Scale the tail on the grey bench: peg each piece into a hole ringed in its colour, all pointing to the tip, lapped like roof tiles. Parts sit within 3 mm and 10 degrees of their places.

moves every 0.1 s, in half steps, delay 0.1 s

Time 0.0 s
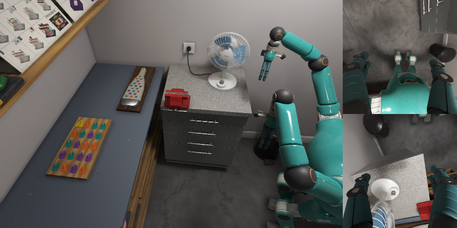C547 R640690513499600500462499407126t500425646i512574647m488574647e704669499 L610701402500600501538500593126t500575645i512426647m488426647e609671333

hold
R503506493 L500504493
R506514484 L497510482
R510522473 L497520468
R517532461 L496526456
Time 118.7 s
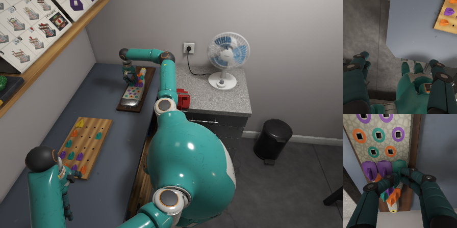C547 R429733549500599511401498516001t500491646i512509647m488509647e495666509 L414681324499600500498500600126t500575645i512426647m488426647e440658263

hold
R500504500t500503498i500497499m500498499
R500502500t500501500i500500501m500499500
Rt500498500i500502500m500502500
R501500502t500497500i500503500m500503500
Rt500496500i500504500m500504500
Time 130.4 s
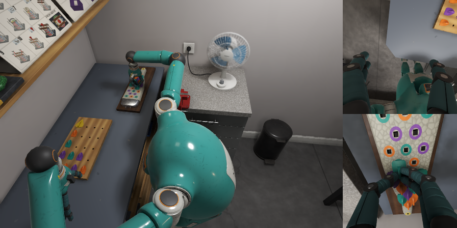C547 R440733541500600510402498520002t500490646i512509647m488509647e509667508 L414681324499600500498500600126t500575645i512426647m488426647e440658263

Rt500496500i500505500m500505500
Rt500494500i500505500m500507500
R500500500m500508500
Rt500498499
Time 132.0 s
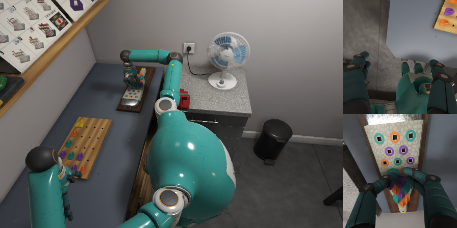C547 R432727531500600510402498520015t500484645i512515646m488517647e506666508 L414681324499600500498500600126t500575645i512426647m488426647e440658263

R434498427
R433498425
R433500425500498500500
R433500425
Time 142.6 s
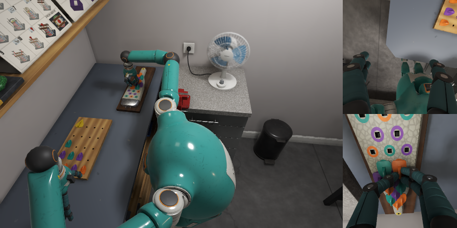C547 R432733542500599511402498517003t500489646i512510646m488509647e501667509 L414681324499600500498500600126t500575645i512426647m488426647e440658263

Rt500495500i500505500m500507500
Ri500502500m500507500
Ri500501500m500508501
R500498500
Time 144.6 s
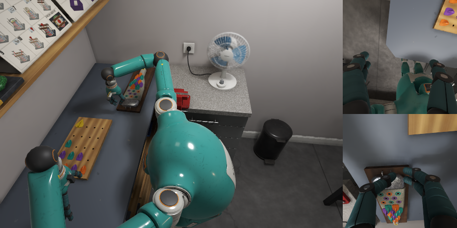C547 R415726485500599511401498516014t500484646i512515647m488515647e484665508 L414681324499600500498500600126t500575645i512426647m488426647e440658263

R471500403
R470500401e420494473
R470500401e416490464
R468500403
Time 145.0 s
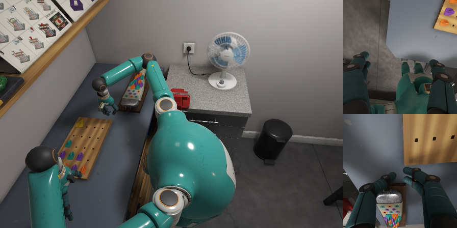C547 R408726461500599511401498516014t500484646i512515647m488515647e462664502 L414681324499600500498500600126t500575645i512426647m488426647e440658263

R468500403
R471500403499498498500
R471500403
R470500401e428492436
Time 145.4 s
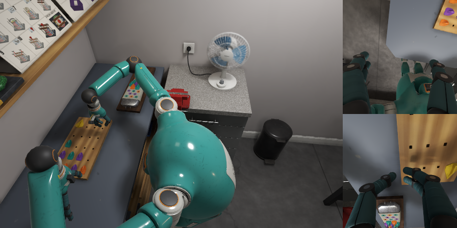C547 R401726439501599511401499516014t500484646i512515647m488515647e443664490 L414681324499600500498500600126t500575645i512426647m488426647e440658263

R470500401
R470500401
R470500401
R470500401
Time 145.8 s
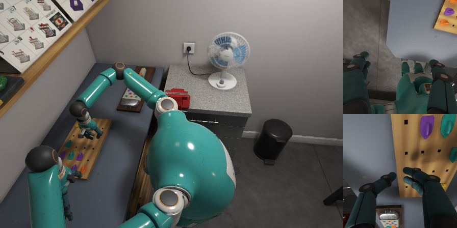C547 R394726417501599511401499516014t500484646i512515647m488515647e428663473 L414681324499600500498500600126t500575645i512426647m488426647e440658263

R471502403e453496413
R472504405
R473510414498498501500
R477518426
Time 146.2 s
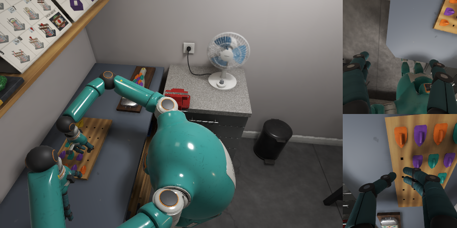C547 R389726398501599511401499516014t500484646i512515647m488515647e421663458 L414681324499600500498500600126t500575645i512426647m488426647e440658263

R483528448
R489530466
R496524483
R499516496
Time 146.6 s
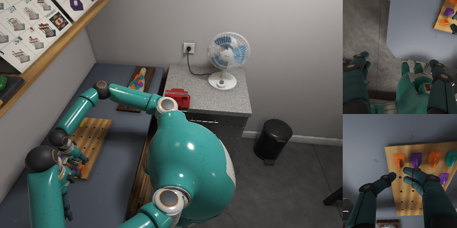C547 R385731385501599510401499515014t500484646i512515647m488515647e416667446 L414681324499600500498500600126t500575645i512426647m488426647e440658263

R500508500
hold
hold
R500500500
hold
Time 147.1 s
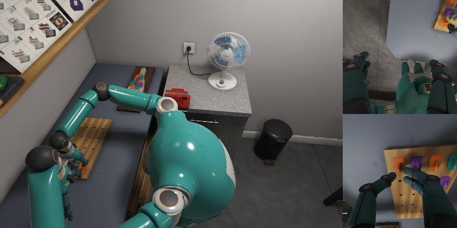C547 R384734384501599510401499515014t500484646i512515647m488515647e416669446 L414681324499600500498500600126t500575645i512426647m488426647e440658263

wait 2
R503508500
R503514500
R503520500
R503524500
R501524502
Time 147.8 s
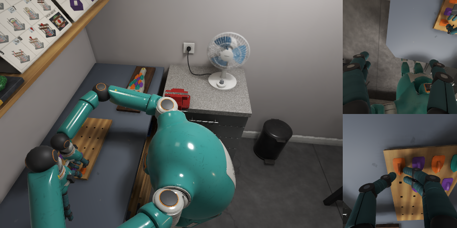C547 R385736384501599510401499515014t500484646i512515647m488515647e416670446 L414681324499600500498500600126t500575645i512426647m488426647e440658263

R500518500
R500512500
R500508500
hold
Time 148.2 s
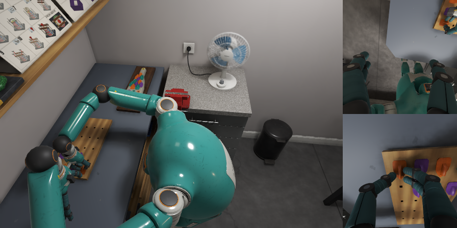C547 R385741385501599510401499515014t500484646i512515647m488515647e415672446 L414681324499600500498500600126t500575645i512426647m488426647e440658263

hold
Rt500505500i500496500m500495500
Rt500506500i500495500m500494500
Rt500506500i500495500m500494500
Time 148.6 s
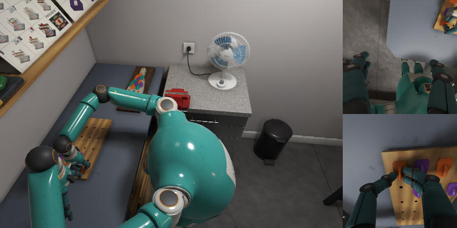C547 R385741385501599510401499515010t500486646i512513647m488513647e415672446 L414681324499600500498500600126t500575645i512426647m488426647e440658263

Rt500506500i500495500m500494500
Rt500506500i500495500m500494500
Rt500503499i500498499m500498499
Rt500505497i500496498m500495497
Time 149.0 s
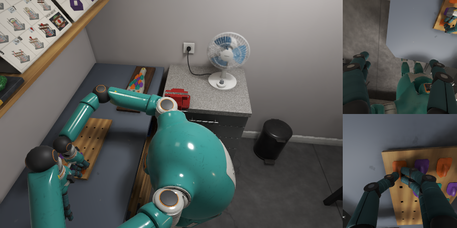C547 R385741385501599510401499515002t500490647i512510647m488509648e415672446 L414681324499600500498500600126t500575645i512426647m488426647e440658263

Rt500506496
Rt500508497i500494498m500493498
Rm500494498
hold
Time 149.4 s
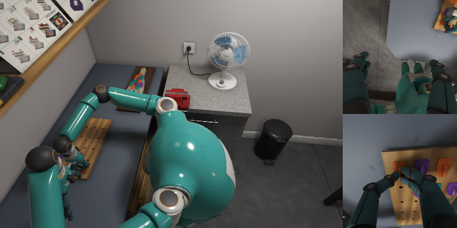C547 R385741385501599510401499515001t500491646i512509647m488508647e415672446 L414681324499600500498500600126t500575645i512426647m488426647e440658263

hold
R500494500
R500482500e504486502
R501466502e506474501
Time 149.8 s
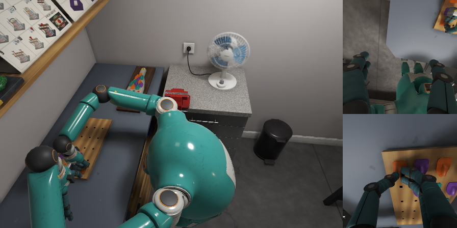C547 R385740385501599510401499515001t500491646i512510647m488508647e415672446 L414681324499600500498500600126t500575645i512426647m488426647e440658263

R503452508
R511444526
R518440546
R527454569
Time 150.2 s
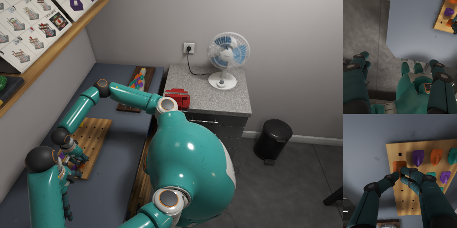C547 R387729389500599510401499515001t500491646i512510647m488508647e417666449 L414681324499600500498500600126t500575645i512426647m488426647e440658263

R534468586
R536482592
R537490594e552486588
R538496596
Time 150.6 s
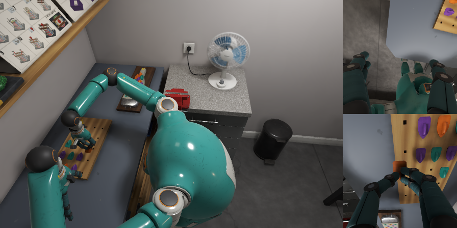C547 R394723408500600510401499515001t500491646i512510647m488508647e425662467 L414681324499600500498500600126t500575645i512426647m488426647e440658263

R538498596
R538502596
R537500594
R538500596
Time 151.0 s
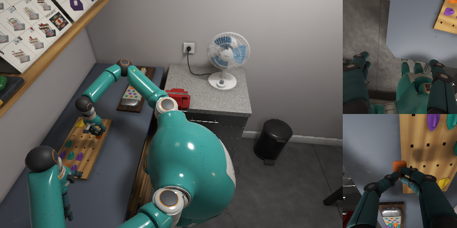C547 R403723429500600510401499515001t500491646i512510647m488508647e439662485 L414681324499600500498500600126t500575645i512426647m488426647e440658263

R538500596
R538500596
R538500596
R537500594
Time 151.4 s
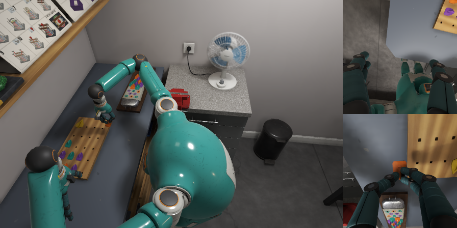C547 R412723453500600510401499515001t500491646i512510647m488508647e463664502 L414681324499600500498500600126t500575645i512426647m488426647e440658263

R537500594
R538500596500502500500
R536500597
R536500597
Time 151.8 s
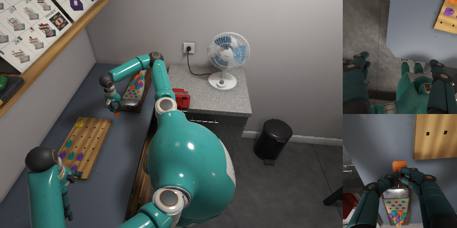C547 R419723472500600509401498516001t500491646i512510647m488508647e479665507 L414681324499600500498500600126t500575645i512426647m488426647e440658263

R537500594e582512508
R537500594
R537500594
R538500596
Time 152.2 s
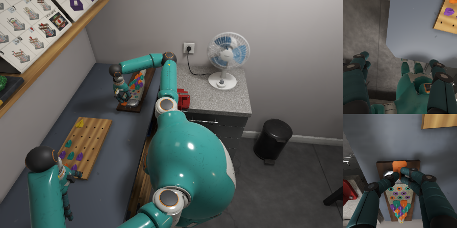C547 R429723496500600509401498516001t500491646i512510647m488508647e501667509 L414681324499600500498500600126t500575645i512426647m488426647e440658263

R538500596
R538500596e547510494
R537502594e540510494
R534504586e528506495
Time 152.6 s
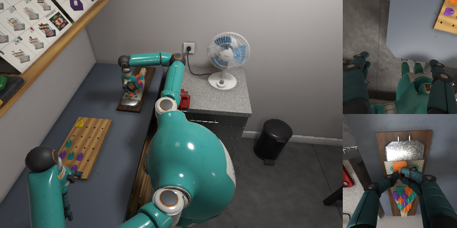C547 R436723514500600509401498516001t500491646i512510647m488508647e510668508 L414681324499600500498500600126t500575645i512426647m488426647e440658263

R530506577e521502495
R524510562e512502496
R517514545
R510514528
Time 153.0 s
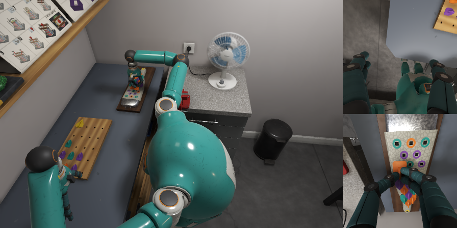C547 R443725531500600509401498516001t500491646i512510647m488508647e515669507 L414681324499600500498500600126t500575645i512426647m488426647e440658263

R505512511
R502506503
R500502500
hold
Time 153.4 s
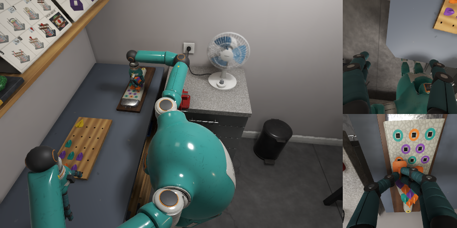C547 R443727532500600510401498516001t500491646i512510647m488508647e515669507 L414681324499600500498500600126t500575645i512426647m488426647e440658263

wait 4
R501506502
R501514502
R503518500500498500500
R500520500
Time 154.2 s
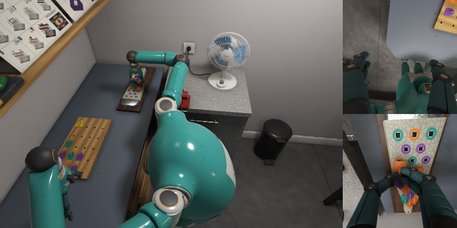C547 R443729533500600510401498516001t500491646i512510647m488508647e515669507 L414681324499600500498500600126t500575645i512426647m488426647e440658263

R500518500
R500514500
R500510500
R500508500
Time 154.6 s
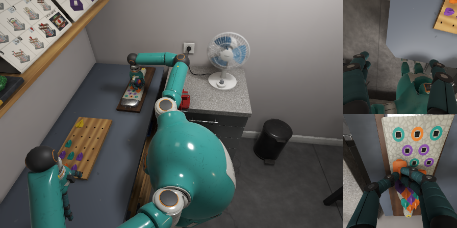C547 R443732533500600510401498515001t500491646i512510647m488508647e515669507 L414681324499600500498500600126t500575645i512426647m488426647e440658263

hold
hold
hold
Rt500503499i500497499m500497499
R500500500t500501500i500499500m500499500
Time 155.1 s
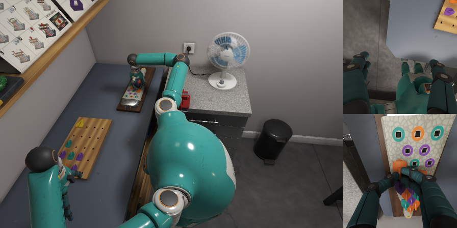C547 R443733533500600510401498515001t500491646i512510647m488508647e515669507 L414681324499600500498500600126t500575645i512426647m488426647e440658263

Rt500498500i500502500m500502500
Rt500497500i500503500m500503500
Rt500496500i500504500m500504500
Rt500493500i500506500m500507500
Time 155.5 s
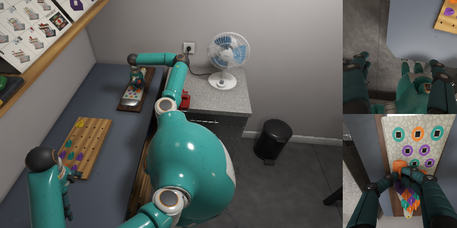C547 R443733533500600510401498515006t500488646i512513647m488510647e515669507 L414681324499600500498500600126t500575645i512426647m488426647e440658263

Rt500495499i500503499
Rt500498499m500507499
R500498500m500506500
R500490500
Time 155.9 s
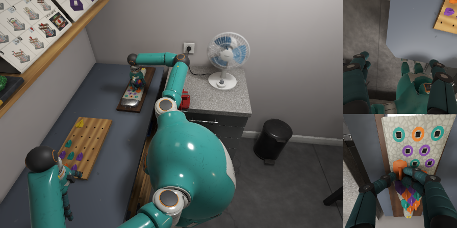C547 R444733533500600510401498515014t500484646i512515646m488515646e515669507 L414681324499600500498500600126t500575645i512426647m488426647e440658263

R496482498
R487476485m500499500
R473476468m500498500
R456482448m500497500e470502509
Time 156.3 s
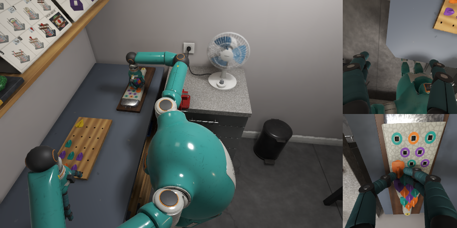C547 R440728529499600510401498515015t500484646i512515646m488517646e513668507 L414681324499600500498500600126t500575645i512426647m488426647e440658263

R443490433
R433494422
R430498417
R430500417
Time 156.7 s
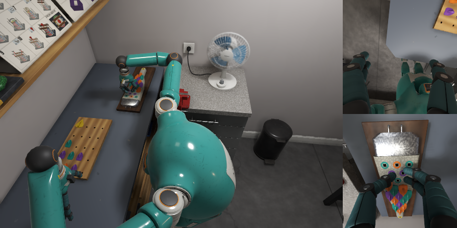C547 R426726513500599510401498515014t500484646i512515646m488515646e501667509 L414681324499600500498500600126t500575645i512426647m488426647e440658263

R429500416
R429500416
R430500417
R430500417
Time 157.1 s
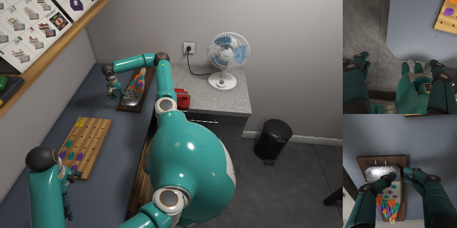C547 R413726496500599510401499515014t500484646i512515646m488515646e487666509 L414681324499600500498500600126t500575645i512426647m488426647e440658263

R428500419
R430500417
R430500417e409494464
R429500416e410490456
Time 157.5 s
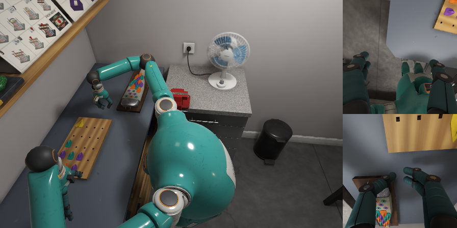C547 R397726478500600510401499515014t500484646i512515646m488515646e467666504 L414681324499600500498500600126t500575645i512426647m488426647e440658263

R429498416
R430500417
R428500419
R430500417
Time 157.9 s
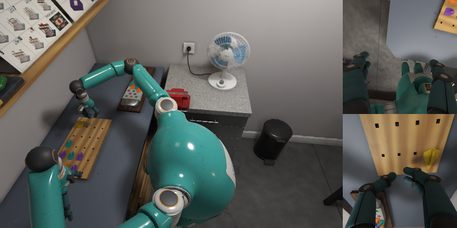C547 R381726459501600510401499515014t500484646i512515646m488515646e447665493 L414681324499600500498500600126t500575645i512426647m488426647e440658263

R430500417
R430502417501500502500e430502417
R431504419
R435508426
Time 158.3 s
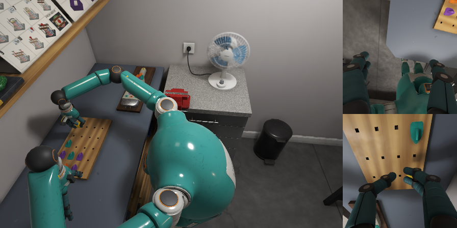C547 R363726438501599510401499515014t500484646i512515646m488515646e426666471 L414681324499600500498500600126t500575645i512426647m488426647e440658263

R446520438
R461528454
R475532471
R488526486
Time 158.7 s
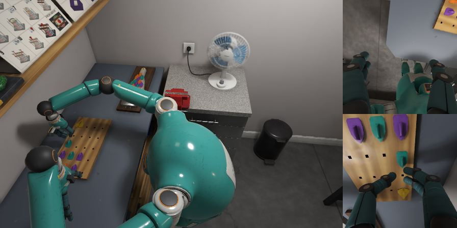C547 R355731428501599510401499515014t500484646i512515646m488515646e420670460 L414681324499600500498500600126t500575645i512426647m488426647e440658263

R497516495
hold
R500502500
hold
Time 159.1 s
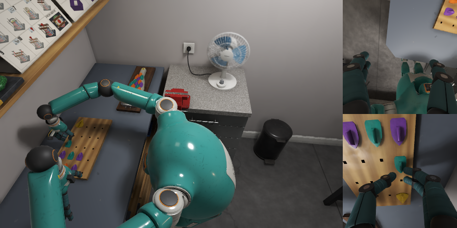C547 R354734427500599510401499515014t500484646i512515646m488515646e418673458 L414681324499600500498500600126t500575645i512426647m488426647e440658263

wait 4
R498512501
R497524500
R499528498
R499526498
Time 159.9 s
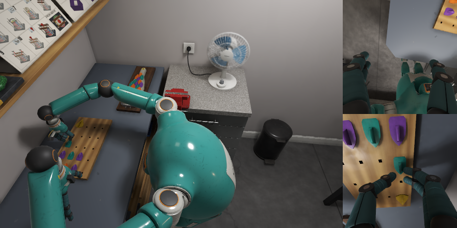C547 R353736427500599510401499515014t500484646i512515646m488515646e418674458 L414681324499600500498500600126t500575645i512426647m488426647e440658263

R499520498
R500514500
hold
hold
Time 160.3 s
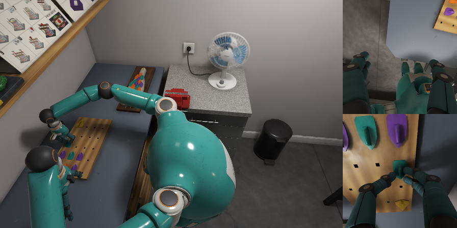C547 R353741427500599510401499515014t500484646i512515646m488515646e418676458 L414681324499600500498500600126t500575645i512426647m488426647e440658263

Rt500504500i500496500m500497500
Rt500505500m500496500
Rt500505500i500496500m500496500
Rt500505500i500496500m500496500
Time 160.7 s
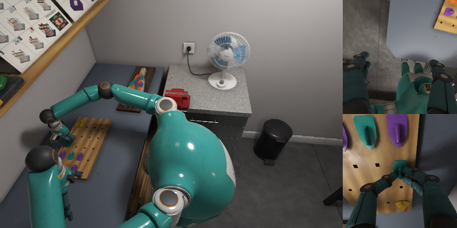C547 R353741427500599510401499515008t500487646i512512646m488512646e418676458 L414681324499600500498500600126t500575645i512426647m488426647e440658263

Rt500501500i500496500m500496500
Ri500501500m500495500
Rt500505498i500498499m500499499
Rt500508496i500496498m500498498
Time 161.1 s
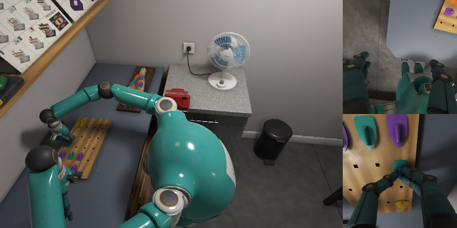C547 R353741427500599510401499515005t500487646i512511647m488509647e418676458 L414681324499600500498500600126t500575645i512426647m488426647e440658263

Rt500508497m500498498
Rm500497499
Rt500504499
Ri500496499
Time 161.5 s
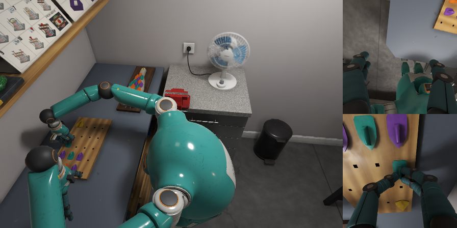C547 R353741427500599510401499515001t500491645i512510646m488510646e418676458 L414681324499600500498500600126t500575645i512426647m488426647e440658263

hold
hold
R500492500
R500482500
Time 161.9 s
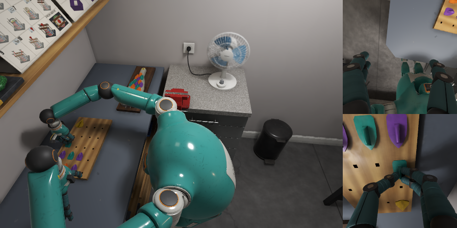C547 R353741427500599510401499515001t500491645i512510646m488509646e418676458 L414681324499600500498500600126t500575645i512426647m488426647e440658263

R501466502e504476499
R505454507
R516442523
R532442541
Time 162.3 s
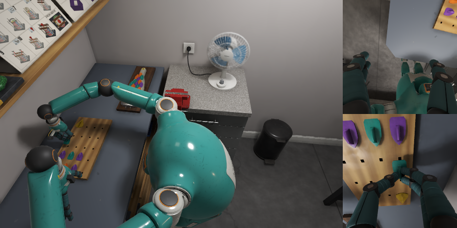C547 R354733428500599510401499515001t500491645i512510646m488509646e419672458 L414681324499600500498500600126t500575645i512426647m488426647e440658263

R544452559500502500500
R555468571
R561482579
R562490581e563482576
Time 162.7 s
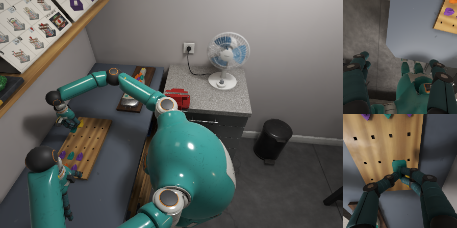C547 R365723441500599510401498516001t500491645i512510646m488509646e427666472 L414681324499600500498500600126t500575645i512426647m488426647e440658263

R562496581
R562500581500502497500
R563502583
R563500583
